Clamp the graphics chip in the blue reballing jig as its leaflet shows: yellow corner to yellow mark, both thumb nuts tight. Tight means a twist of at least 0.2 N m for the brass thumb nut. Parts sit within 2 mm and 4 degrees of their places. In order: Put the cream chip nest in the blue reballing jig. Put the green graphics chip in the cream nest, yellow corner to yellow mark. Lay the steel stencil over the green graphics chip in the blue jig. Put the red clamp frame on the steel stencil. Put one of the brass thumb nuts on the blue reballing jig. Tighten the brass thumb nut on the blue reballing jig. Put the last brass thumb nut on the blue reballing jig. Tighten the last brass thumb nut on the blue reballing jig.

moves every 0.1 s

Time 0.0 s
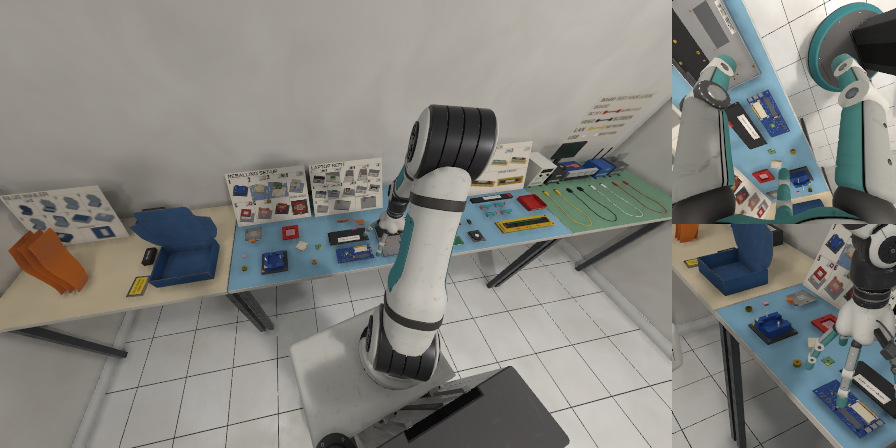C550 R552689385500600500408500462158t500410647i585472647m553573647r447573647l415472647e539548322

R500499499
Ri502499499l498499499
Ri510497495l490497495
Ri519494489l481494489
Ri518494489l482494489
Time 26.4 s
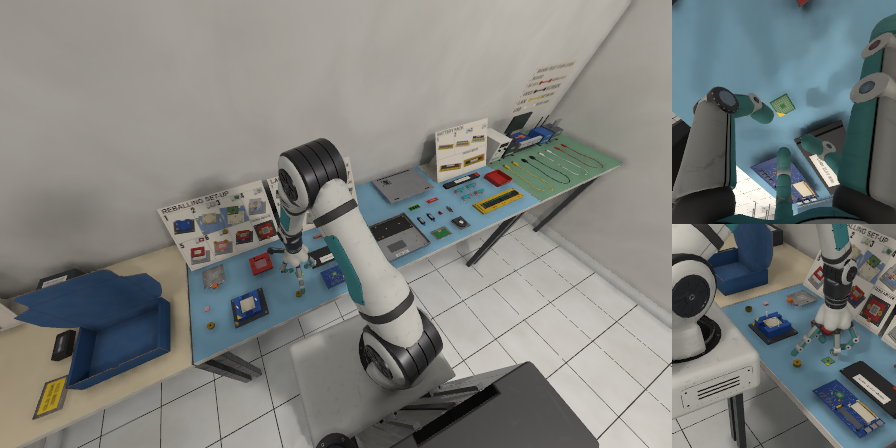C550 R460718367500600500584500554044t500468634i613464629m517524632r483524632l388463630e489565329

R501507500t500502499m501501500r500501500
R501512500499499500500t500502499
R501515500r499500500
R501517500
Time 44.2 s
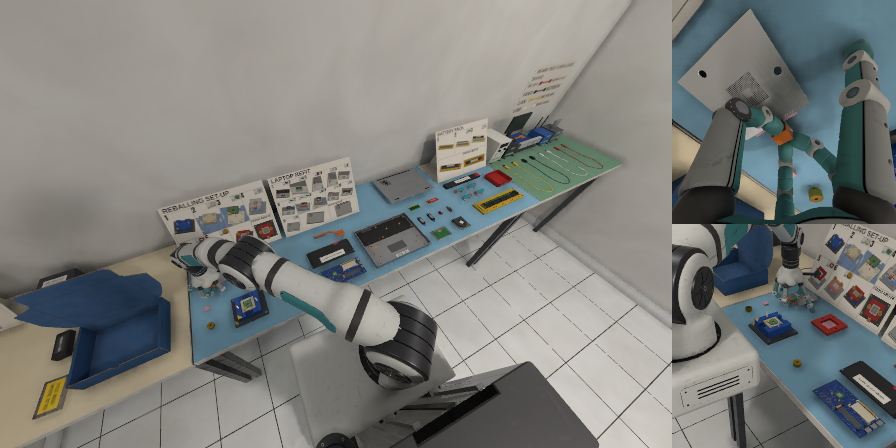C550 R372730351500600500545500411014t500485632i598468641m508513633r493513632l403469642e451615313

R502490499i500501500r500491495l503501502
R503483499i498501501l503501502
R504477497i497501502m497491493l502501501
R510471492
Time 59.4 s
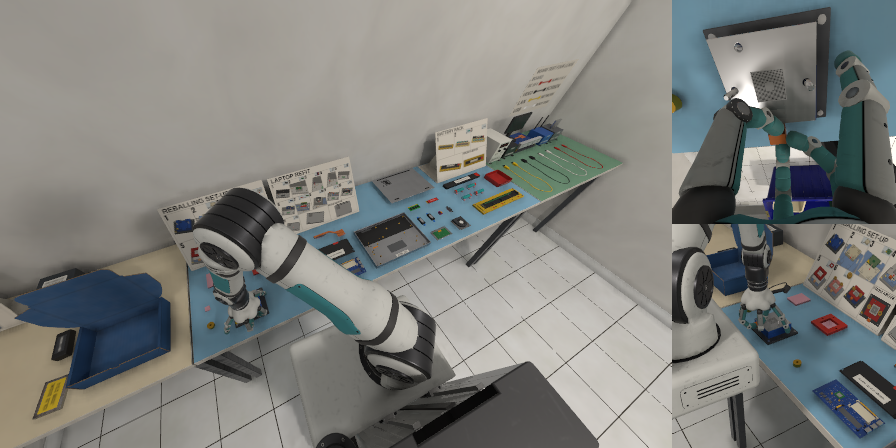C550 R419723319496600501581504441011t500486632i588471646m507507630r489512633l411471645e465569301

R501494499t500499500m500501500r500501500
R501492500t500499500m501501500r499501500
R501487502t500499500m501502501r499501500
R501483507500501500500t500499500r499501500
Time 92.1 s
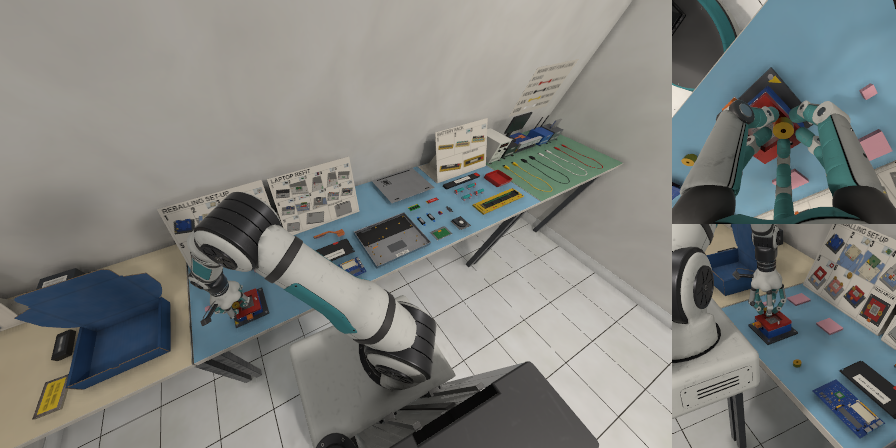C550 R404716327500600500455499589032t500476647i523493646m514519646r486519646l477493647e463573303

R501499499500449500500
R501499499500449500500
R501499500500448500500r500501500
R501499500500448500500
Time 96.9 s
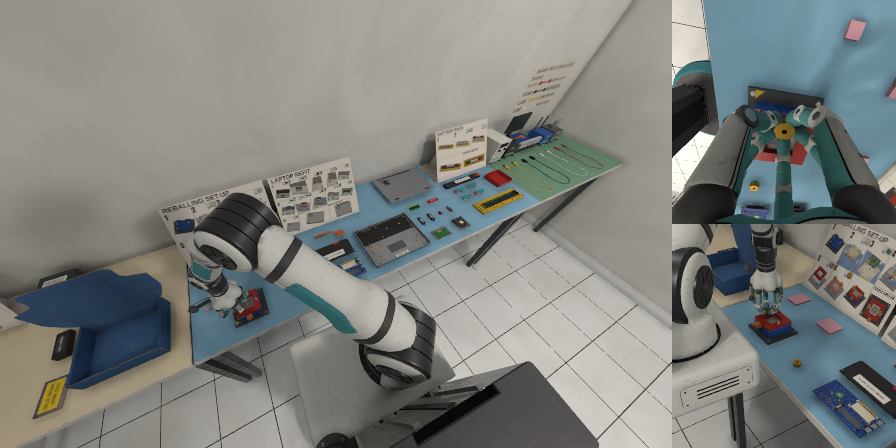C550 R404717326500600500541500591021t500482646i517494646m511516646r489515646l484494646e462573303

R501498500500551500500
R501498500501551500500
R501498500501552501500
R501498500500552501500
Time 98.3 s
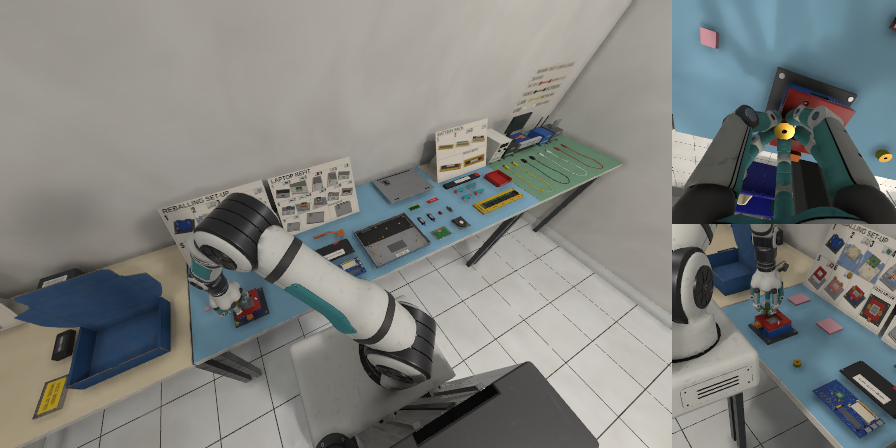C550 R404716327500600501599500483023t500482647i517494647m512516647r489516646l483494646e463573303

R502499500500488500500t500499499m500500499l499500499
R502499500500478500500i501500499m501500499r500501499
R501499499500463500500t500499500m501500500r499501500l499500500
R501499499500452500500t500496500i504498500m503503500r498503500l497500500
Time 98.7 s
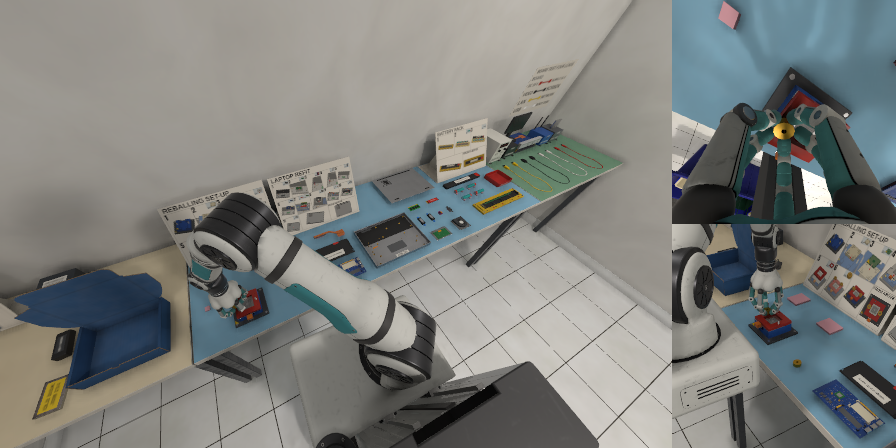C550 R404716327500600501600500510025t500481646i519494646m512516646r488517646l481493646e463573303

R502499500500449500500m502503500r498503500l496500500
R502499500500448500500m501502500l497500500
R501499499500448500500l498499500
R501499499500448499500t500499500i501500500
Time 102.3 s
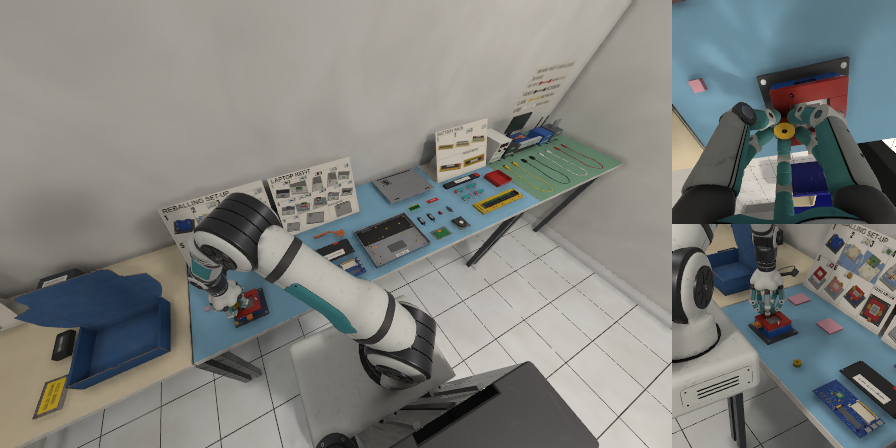C550 R404716327500600500576500435026t500479646i520494647m513517646r488516647l480493646e462573303

R502499500500545500500t500504500m499500500r502497500l504502500
R501499500500550500500t500501499i496502498m497497498r502496498l503501499
R501499500500552500500t500504497i493503495m494493495r505492495l507502496
R501500500500552501500t500507495i489504492m492489492r507489492l510503493
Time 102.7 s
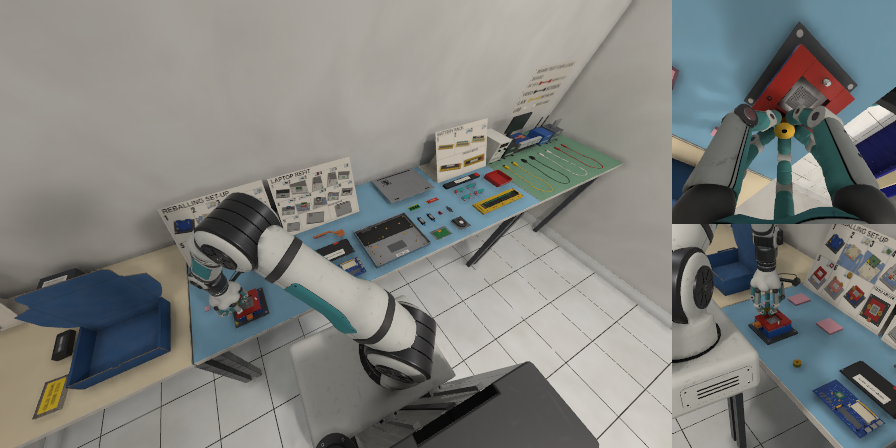C550 R404716327501600500508500400022t500481646i517494647m512516647r490515647l483494646e462573303

R501499500500552501500i489504493m492490493l509503494
R501498500499552500500t500506497i490504494m493491494r506490494l508503495
R501498500499552500500
R501498500500552500500
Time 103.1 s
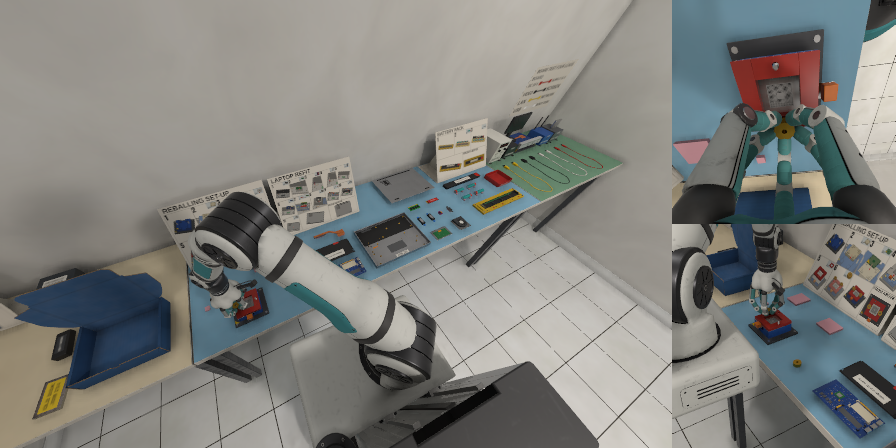C550 R404717327500600499442499419021t500482645i517494646m512515646r490515646l483494645e463573304

R501498499500552500500
R501498499500551500500
R501498500500550500500
R501498500500550500500
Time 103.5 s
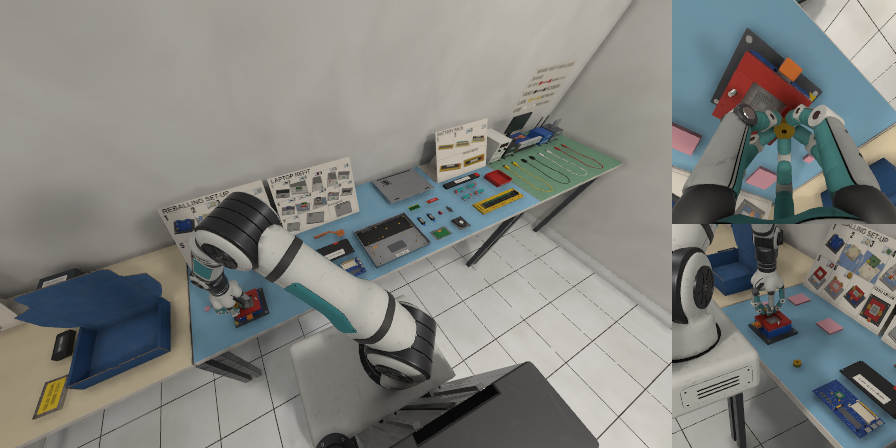C550 R404717327499600499400499494021t500482646i517494646m512515646r490514646l483494645e463573303

R501498500500549500500
R501498500500549500500
R501498500500550501500
R501498500500550501500
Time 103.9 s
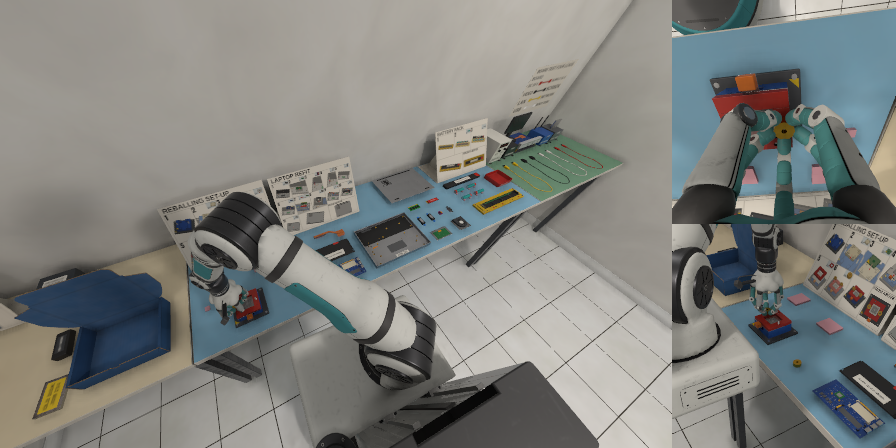C550 R404717327499600500424499565021t500482646i517494646m512515646r490514646l483494645e463573303

R501498500500549500500
R500498500500549500500
R500498500500550500500
R501498500499550501500
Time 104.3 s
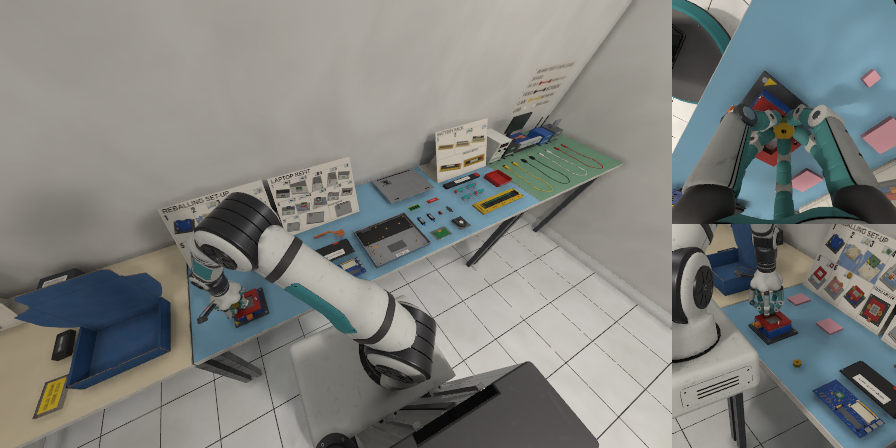C550 R404717327500600500490500599021t500481646i517494646m512515646r490514646l483494645e462573303

R501498500500550501500
R501498500500551500500
R501498500500551500500
R501498500500552500500
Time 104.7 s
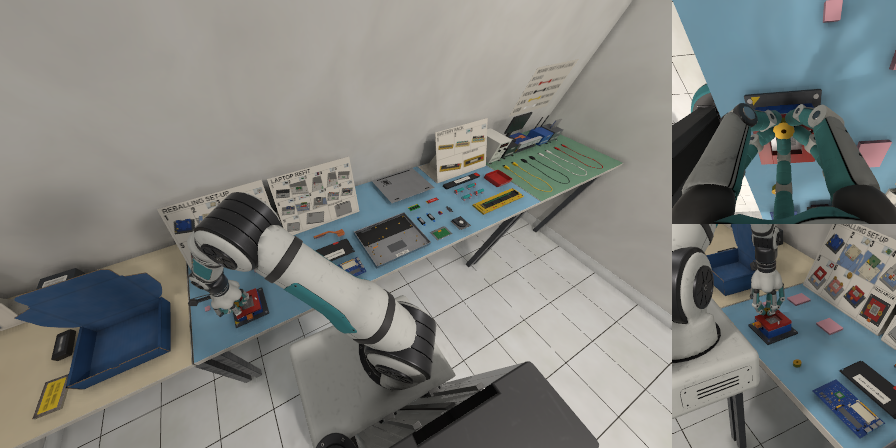C550 R404717327500600500563500578021t500481646i517494646m511515646r490514646l483493645e463573303

R501498500500552500500
R501498500500552501500
R501498500500549501500t500507496i491505495m494492495r506491494
R501498500500540500500
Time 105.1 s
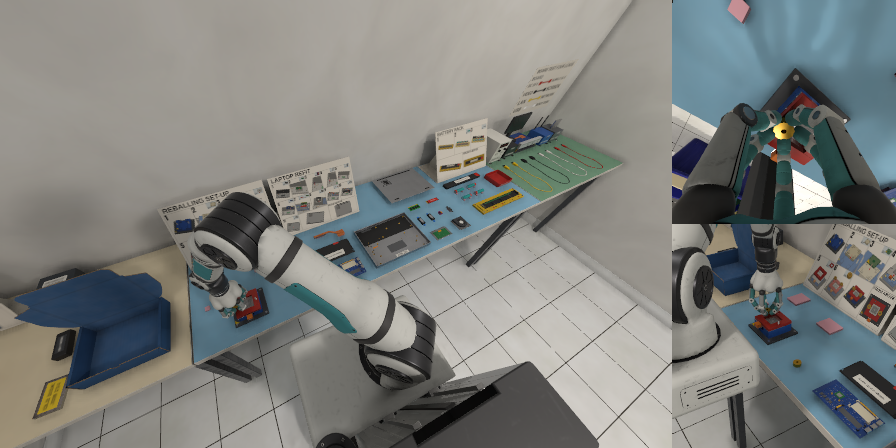C550 R404717327499600500598501519021t500481646i517494646m511515646r490514646l483494645e463573303

R501498500500529500500
R501498500500515500500
hold
hold
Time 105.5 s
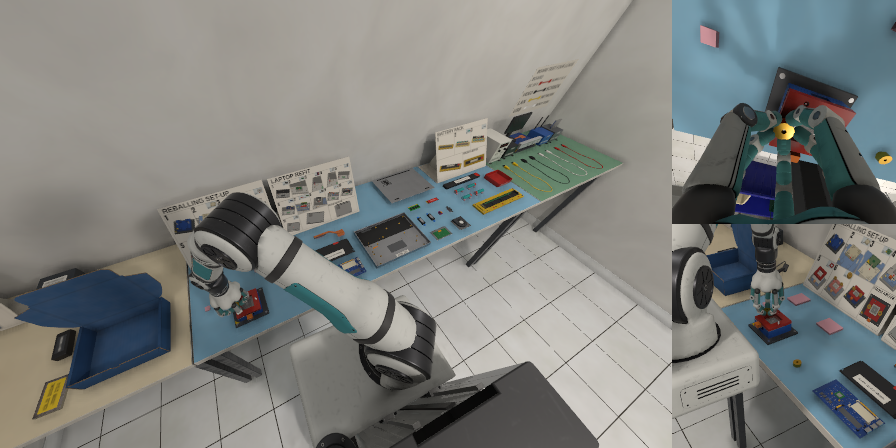C550 R404717327500600500599500483021t500482645i517494645m511515646r489514646l483494645e462573303

R501498500500498501500t500504498i494502497m496494497r504493496l505503497
R501498500500495501500t500501499i499501499m499499499r501498499l501501499
R501498500500489500500t500499500i501500500m501500500r500501500l499500500
R501498500500481500500m501500500r500501500
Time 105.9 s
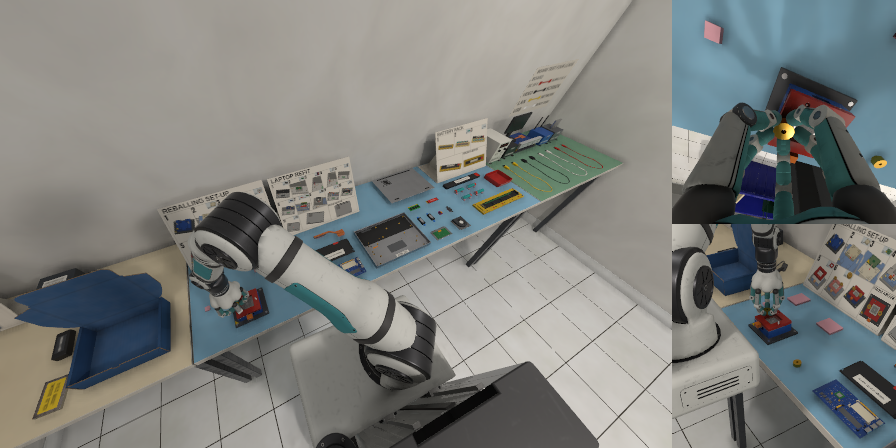C550 R404717327499600500599501489022t500481645i517495646m511516646r488515646l482493646e463573303

R501499499500468500500t500499500i501499500m501500500
R502499499501456500500t500498500i501499500m501501500r500501500l499500500
R502499500501451500500t500498500i502499499m501502499r500502499l498500499
R501499500500450500500i502499500m501502500
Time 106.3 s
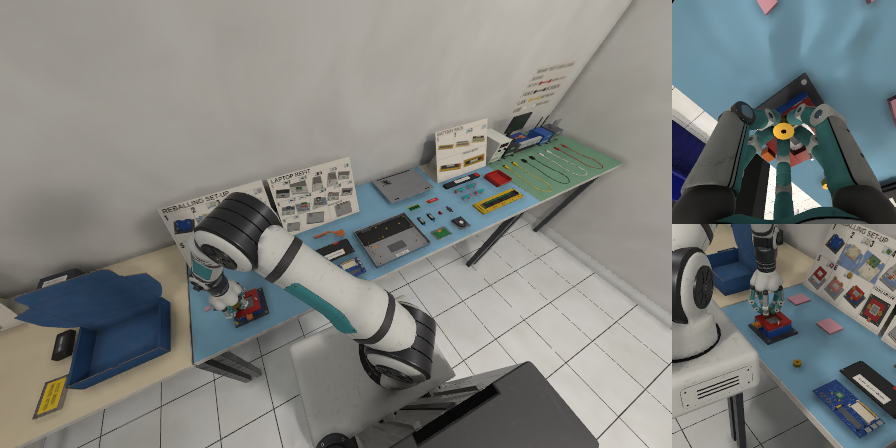C550 R404717327499600500591500542026t500480645i519494646m512516646r487517647l481493646e463573303

R501499499500450500500i501499500l499500500
R502499499500450500500
R502499499500450500500
R501499500500450500500t500498501i502500501r499501501l499500501
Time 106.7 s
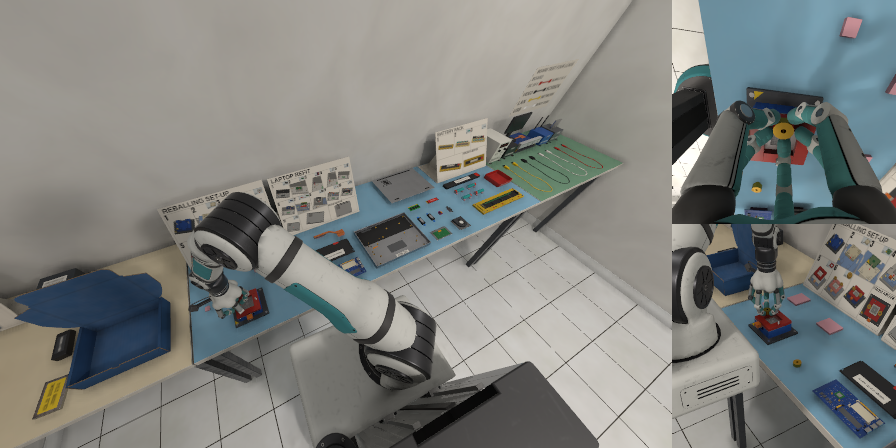C550 R404717327500600500535500593028t500479645i520493645m513518646r487518646l479493645e463573303

R501499500500450500500i503500501m501501501l498500501
R501499500500450500500t500498501r499501501
R502499499501450500500m501502500r499501500
R502499499501450500500t500499500i501499500l499500500
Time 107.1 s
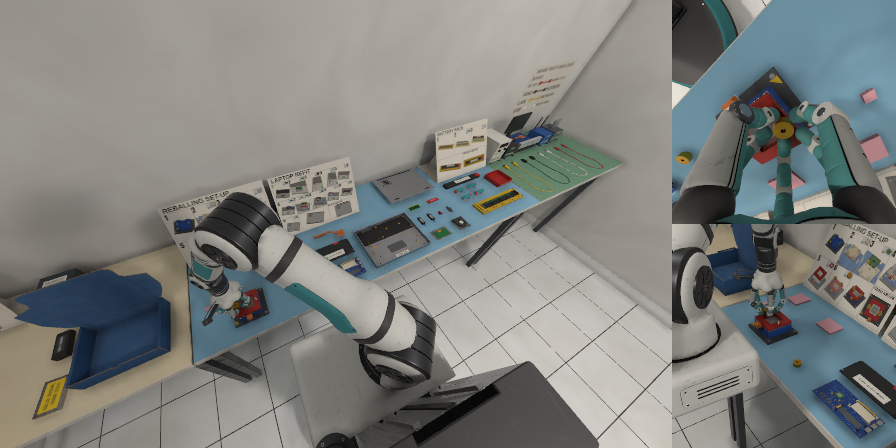C550 R404717327500600500451500587031t500477646i522493646m514519647r486519647l478493646e463573303

R501498499500450500500
R501498500500450500500t500499500
R501499500500450500500
R501499500500450500500
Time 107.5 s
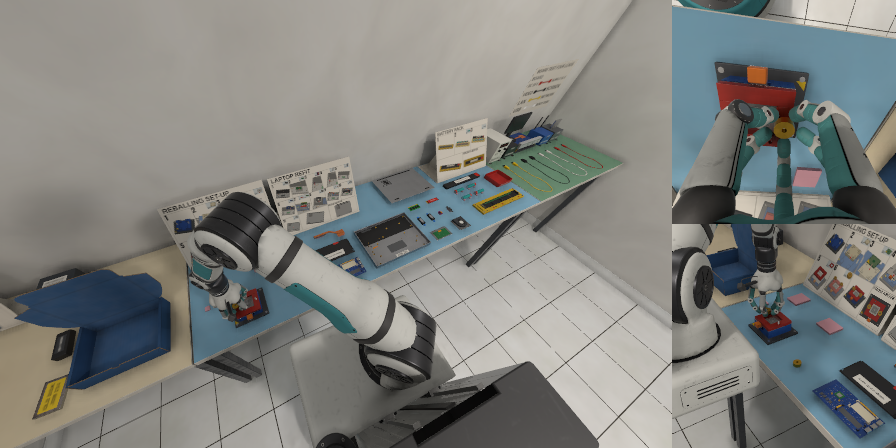C550 R404717327500600500404500528033t500476646i523492646m514520646r486519646l477493646e463573303

R501499499500450500500
R501499499500450500500
R501499499501450500500
R501499500501450501500
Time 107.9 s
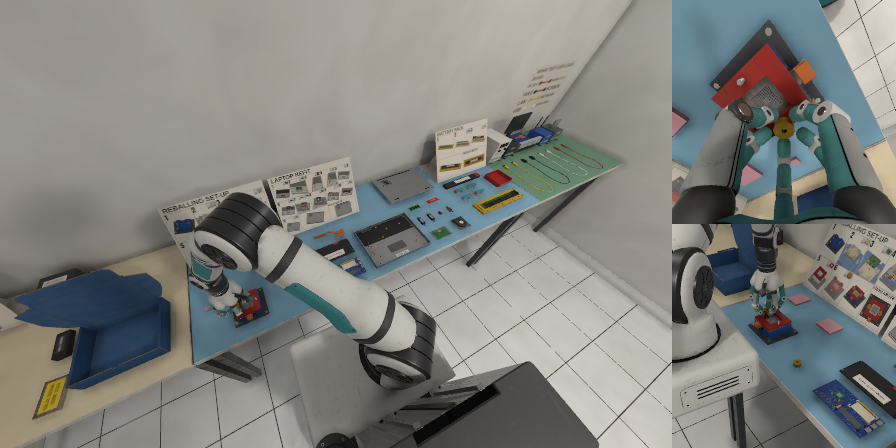C550 R404717327500600500412500453033t500476646i523492646m514520646r486519646l477493646e462573303

R501498500500450500500
R502498500500450500500
R502499499500450500500
R501499499501450500500
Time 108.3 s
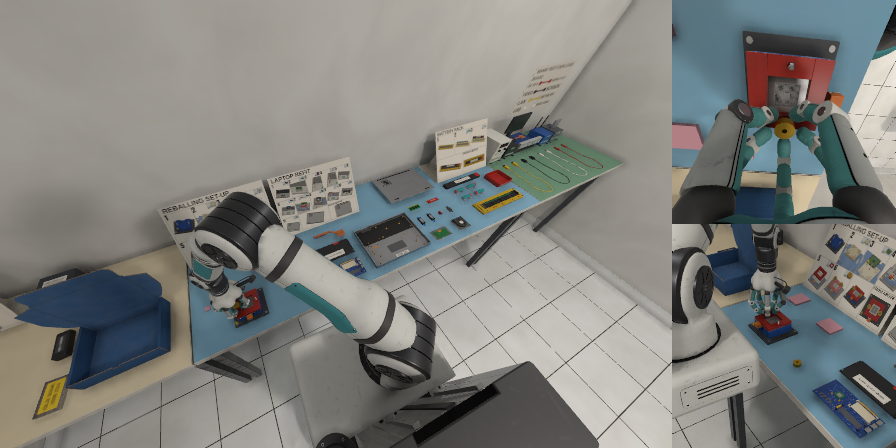C550 R404717327499600500460500408033t500476646i523492646m514520646r486519646l477493646e463573303

R501499499501450500500
R501499500500450500500
R501499500500455500500
R502499500500464501500
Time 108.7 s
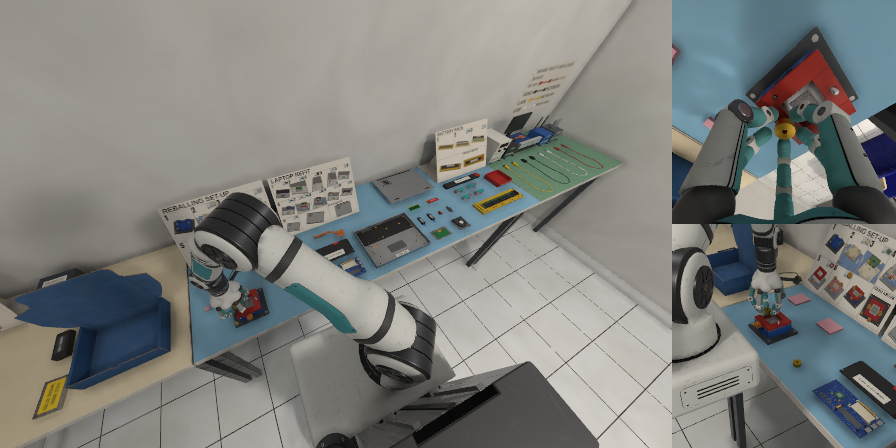C550 R404717327500600500542500409033t500476646i523492646m514520646r486519646l477493646e462573303

R502499499500477501500
R501499499500491500500
hold
hold
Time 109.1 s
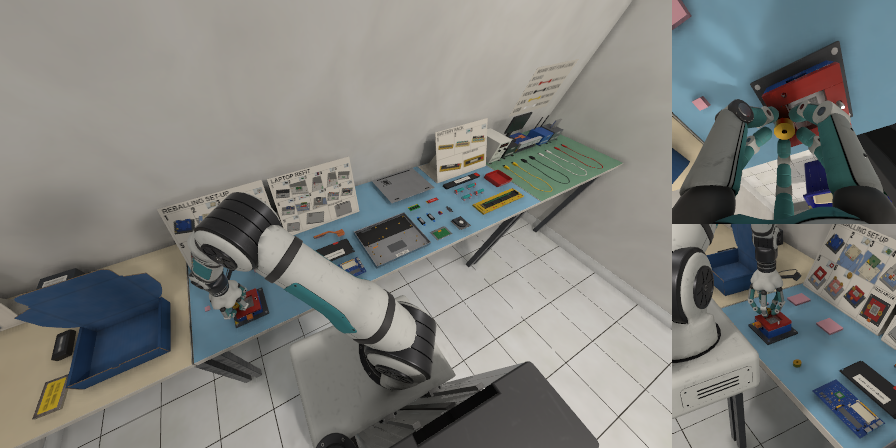C550 R404717327500600500560500420033t500476646i523492646m514520646r486519646l477493646e462573303

R501498500
R502498500500502500500t500503500i497501500m498498500r502497500l503501500
R502498500500505500500t500504500i496502500m498497500r503496500l504501500
R501498500500510500500t500504500
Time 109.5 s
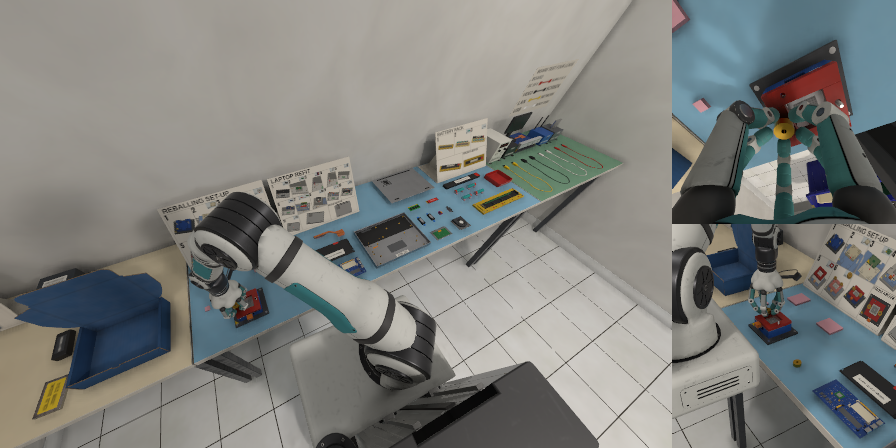C550 R404717327500600500557500418029t500478646i521493646m513519646r487518647l479493646e463573303

R501499499500518500500t500504500i496502500m498496500r503496500l504501500
R501499499500532500500t500504500i496501500m498497500r500499500l504502500
R501499500500545500500t500504500i496501500m498497500r499500500l504502500
R501499500500550500500t500499500i500500499m497496500l501500500
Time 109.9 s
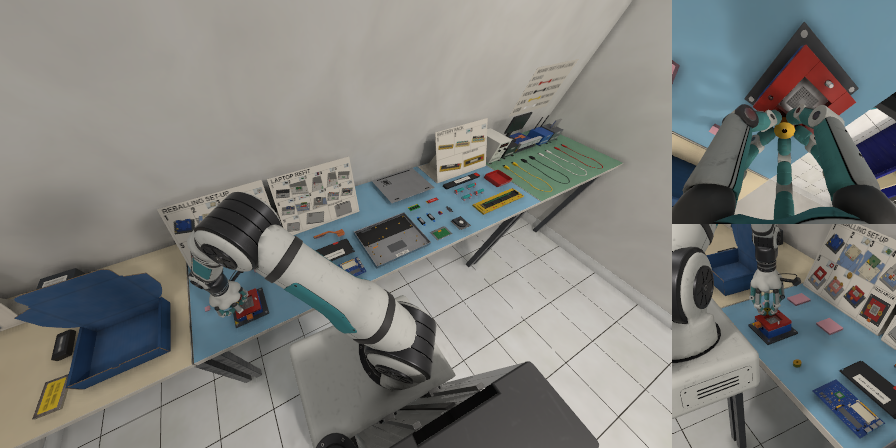C550 R404716327500600500513500401023t500482647i518493647m512516647r488517647l482495647e463573303

R502499499500551500500t500506497i491504495m494493495r507490495l509501495
R501499499501551500500t500512493i482507489m488485489r512483489l518504489
R501499500500552500500t500518490i475509484m485480484r516478484l525507483
R501499500500552501500t500517490r515480484
